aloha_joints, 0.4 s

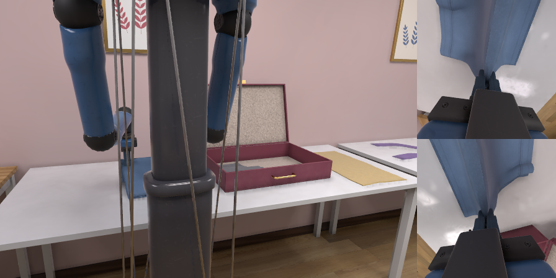R joints -16 8 92 -2 -93 -73, 497 -102 141, 13 0 -99, 99 -1 13, 8. L joints -16 8 91 -2 -93 -75, 498 104 140, 12 0 -99, -99 1 -12, 12. Torso joints 817. Base. Camera -766 146 566, 92 -31 -25, -32 -95 2
[-0.277, 0.139, 1.593, -0.029, -1.616, -1.304, 0.12, -0.286, 0.136, 1.601, -0.039, -1.616, -1.278, 0.09, 0.817, 0.000, 0.000, 0.000]

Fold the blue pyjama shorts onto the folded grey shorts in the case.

[-0.282, 0.136, 1.767, -0.058, -1.676, -1.309, 0.06, -0.292, 0.131, 1.776, -0.073, -1.679, -1.285, 0.06, 0.817, 0.000, 0.000, 0.000]
